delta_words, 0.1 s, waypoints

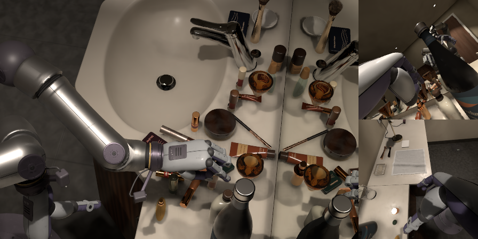R -151 1107 440, 62 78 10, -43 44 -79, 106, tips 16 -12 136, 28 115 137, 6 116 138, -18 116 134. L 147 1179 611, 75 66 0, -66 75 0, 0, tips 23 -48 89, 22 -52 137, 5 -37 99, -11 -30 88. Camera 1353, 3 84 54, 100 -4 0

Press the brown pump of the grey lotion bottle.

R right 0 L right 4 down 1 near 2 tipaway 1 cw 1t500500499i500500501m500500500r500500500
